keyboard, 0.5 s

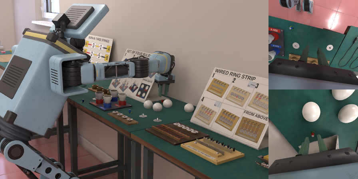R 173 549 2138, -8 99 12, -89 -1 -46, 28. L -337 469 2260, 0 100 0, -54 0 84, 28. Base. Camera 603, 0 24 97, 100 -1 0

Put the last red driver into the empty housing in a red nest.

R> f6 w5 q6
